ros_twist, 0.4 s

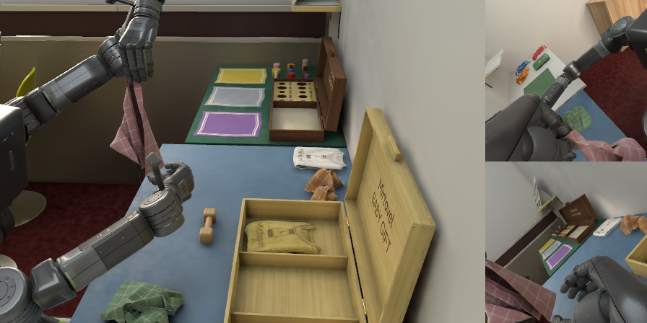R 513 4 1015, -67 71 -22, 73 68 0, 31, tips 15 24 124, 21 70 125, 4 70 125, -13 70 121, -27 73 109. L 442 105 1214, -4 -5 -100, 13 99 -6, 0, tips 13 -45 123, 21 -51 126, 2 -46 125, -13 -47 121, -28 -49 109. Base. Camera 796 -957 1561, -8 88 -47, 100 8 -1

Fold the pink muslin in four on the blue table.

right_twist: {linear: {x: -0.014, y: 0.001, z: -0.002}, angular: {x: 0.00, y: 0.02, z: -0.16}}
right_gripper: {position: 0.031}
right_thumb: {thumb_x: 0.000, thumb_y: 0.000, thumb_z: 0.000}
right_index: {index_x: 0.000, index_y: 0.000, index_z: 0.000}
right_middle: {middle_x: 0.000, middle_y: 0.000, middle_z: 0.000}
right_ring: {ring_x: 0.000, ring_y: 0.000, ring_z: 0.000}
right_little: {little_x: 0.000, little_y: 0.000, little_z: 0.000}
left_twist: {linear: {x: -0.002, y: 0.000, z: 0.000}, angular: {x: 0.00, y: -0.02, z: 0.06}}
left_gripper: {position: 0.000}
left_thumb: {thumb_x: 0.000, thumb_y: 0.000, thumb_z: 0.000}
left_index: {index_x: 0.000, index_y: 0.000, index_z: 0.000}
left_middle: {middle_x: 0.000, middle_y: 0.000, middle_z: 0.000}
left_ring: {ring_x: 0.000, ring_y: 0.000, ring_z: 0.000}
left_little: {little_x: 0.000, little_y: 0.000, little_z: 0.000}
cmd_vel: {linear: {x: 0.000, y: 0.000}, angular: {z: 0.000}}
